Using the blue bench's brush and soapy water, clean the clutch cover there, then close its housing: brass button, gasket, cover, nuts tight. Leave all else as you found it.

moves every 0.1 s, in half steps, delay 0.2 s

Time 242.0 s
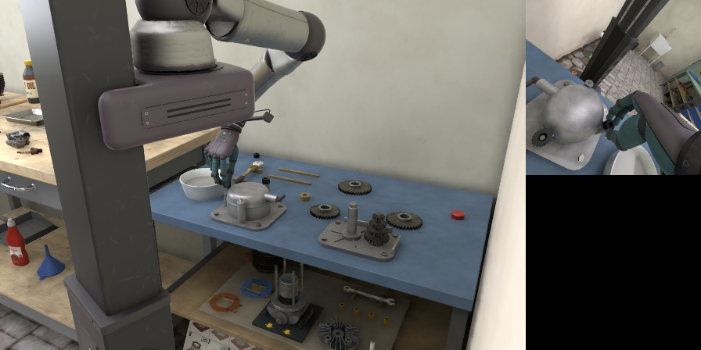C522 R477617534499600500452500412012t513532623i524560625m505558625r490543556l478542551e525519497

R508502496
Rt491516492i499486495m501485492
R510498507501502498500t489506499i500486495m500486493
hold
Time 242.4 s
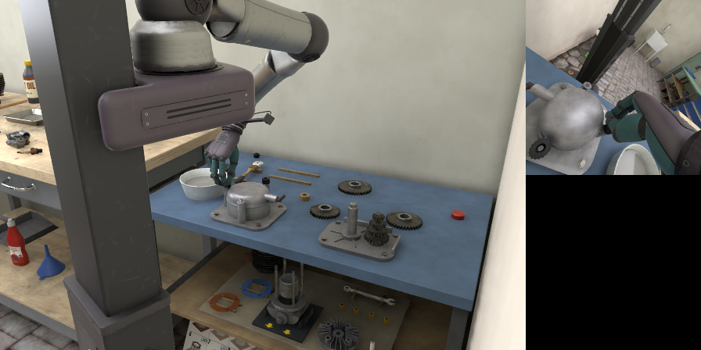C522 R477618533499600499449499414000t531558612i521555623m505555623r490543556l478542551e526519495

Rt489505499
R510496507t488502501i498489496m504491496
R510494507t487499502i498490497m504492497
Rt487497502i499492497m504493497
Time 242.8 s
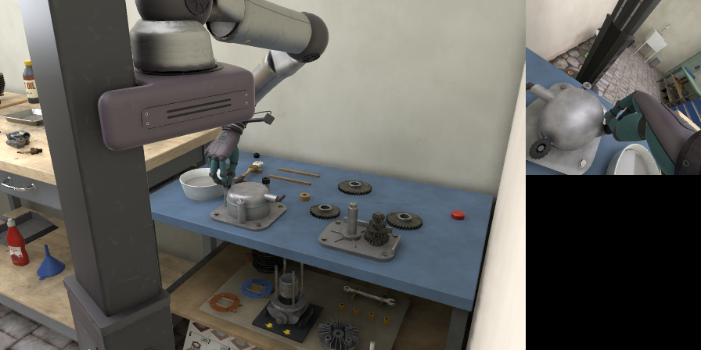C522 R477618533499600499448499414000t531557615i523555624m501552623r490543556l478542551e526519495

R511496505t489479509i501502502m502503501r501496508l501497506
Rr500497510l501497508
Rt490480508i500502502m501502500
Rt491484505m501499499r500500504l500500504
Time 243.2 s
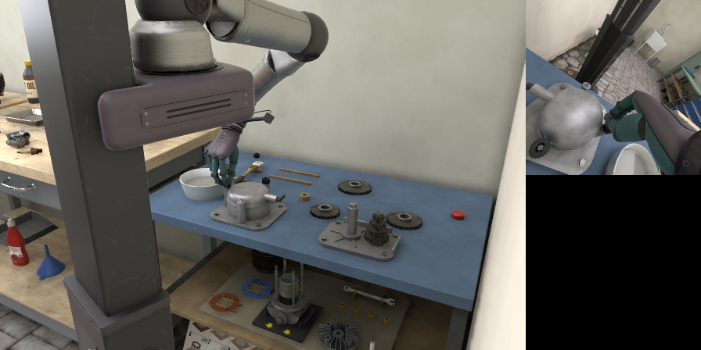C522 R477617533499600499448499414000t531554616i523556625m506556625r490542557l478541552e526519495

Rt488484505r500500502
Rt486485504i500499499m501495498
Rt484489503
R499498497500500500500t485496501m500492497
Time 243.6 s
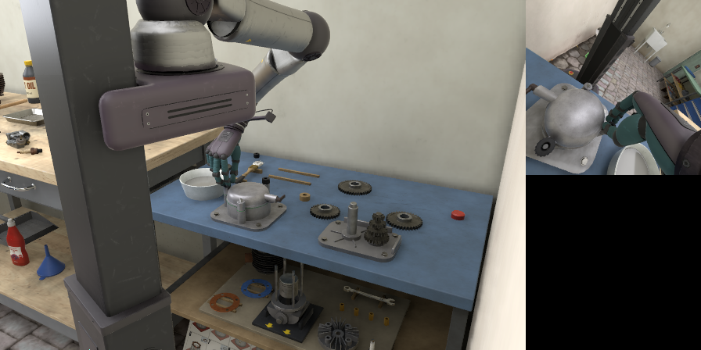C522 R478617533499600499448499415006t525540622i523558627m507562627r490540566l478539559e527519495

Rt490502500i501498498m499492497
Rt495505500m499491497
Rt499507500
Rt502509499m498491496
